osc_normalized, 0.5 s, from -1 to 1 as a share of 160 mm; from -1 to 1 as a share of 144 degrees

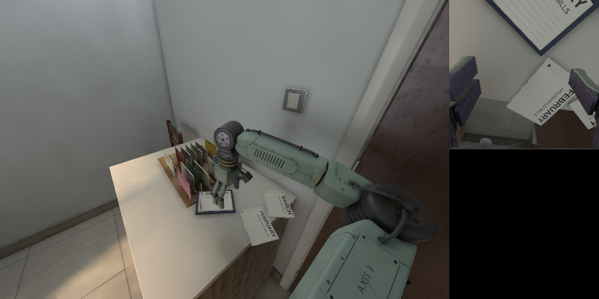R 639 84 127, 2 1 -100, 88 -48 2, 95. Base. Camera 245 18 552, 85 17 -50, 20 -98 0

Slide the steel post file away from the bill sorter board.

[0.109, 0.447, 0.061, 0.002, -0.004, 0.139, -0.59, 0.000, 0.000, 0.000]
